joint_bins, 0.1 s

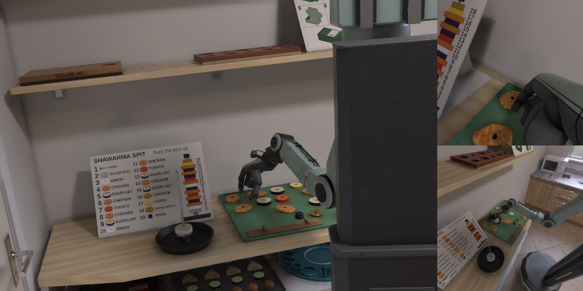R joints -25 20 85 21 -69 2, 605 367 946, -18 32 -93, 87 49 0, 41, tips 19 15 142, 19 98 143, 8 52 89, -13 48 80. Torso joints 748. Base. Camera -1034 226 1617, 95 13 -28, 11 -99 -9

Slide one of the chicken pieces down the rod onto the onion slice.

127 127 127 128 130 128 92 128 128 128 128 128 128 128 128 128 128 128 128 128 128 128 128
